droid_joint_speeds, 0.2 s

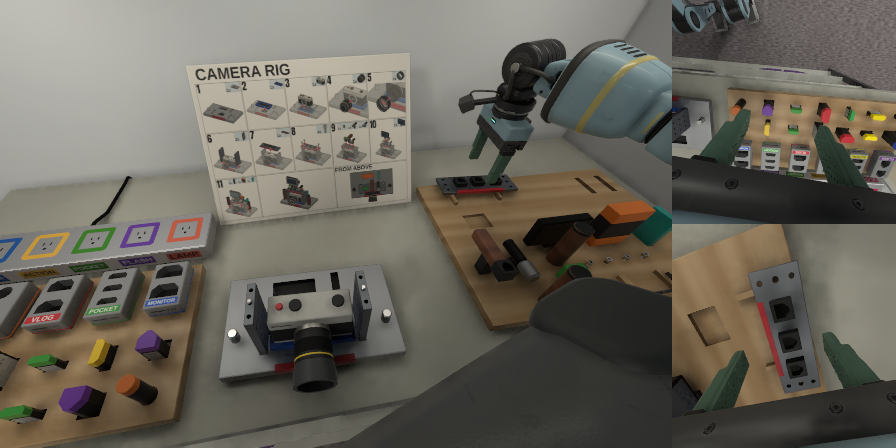R joints 116 69 -83 70 -91 91 -66, 530 -571 94, 2 2 -100, 92 -38 1, 80. L joints 154 62 -93 125 -61 103 -139, 368 271 270, 0 0 -100, 42 91 0, 70. Torso joints 365. Base. Head -27 47. Camera 200 -36 467, 61 -31 -73, -45 -89 0

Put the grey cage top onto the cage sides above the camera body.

[-0.14, -0.01, -0.02, -0.05, 0.00, -0.16, -0.04, 0.27, 0.00, 0.00, 0.00, 0.00, 0.00, 0.00, 0.00, 0.37, 0.000, 0.000, 0.000, 0.00, 0.00, 0.00]
